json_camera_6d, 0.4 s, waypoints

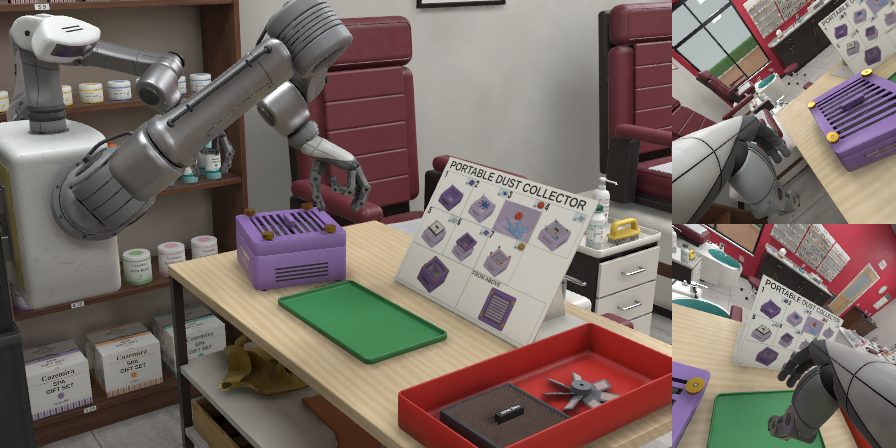R 4 -40 1605, 1 95 31, 100 -1 -2, 49, tips 13 18 134, 26 84 135, 6 83 135, -11 43 71. L -301 -130 1901, 2 95 30, -89 16 -43, 49, tips 13 -18 134, 26 -83 135, 7 -83 135, -11 -44 71. Base. Camera 669, -1 -95 -31
{"right": {"position": [0.004, -0.040, 1.605], "rotation": [0.016, -0.310, 0.950, 1.000, -0.008, -0.020], "gripper": 0.049, "thumb": [0.013, 0.018, 0.134], "index": [0.026, 0.084, 0.135], "middle": [0.006, 0.083, 0.135], "ring": [-0.011, 0.043, 0.071]}, "left": {"position": [-0.301, -0.130, 1.901], "rotation": [0.461, 0.258, -0.849, -0.887, 0.157, -0.434], "gripper": 0.049, "thumb": [0.013, -0.018, 0.134], "index": [0.026, -0.083, 0.135], "middle": [0.007, -0.083, 0.135], "ring": [-0.011, -0.044, 0.071]}, "base": [0.000, 0.000, 0.000]}

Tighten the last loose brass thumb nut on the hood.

{"right": {"position": [0.004, -0.040, 1.605], "rotation": [0.017, -0.307, 0.952, 1.000, -0.007, -0.021], "gripper": 0.050, "thumb": [0.014, 0.018, 0.134], "index": [0.026, 0.084, 0.135], "middle": [0.006, 0.083, 0.135], "ring": [-0.011, 0.043, 0.071]}, "left": {"position": [-0.305, -0.132, 1.904], "rotation": [0.469, 0.267, -0.842, -0.883, 0.155, -0.442], "gripper": 0.049, "thumb": [0.013, -0.018, 0.134], "index": [0.026, -0.083, 0.135], "middle": [0.007, -0.083, 0.135], "ring": [-0.011, -0.044, 0.071]}, "base": [0.000, 0.000, 0.000]}
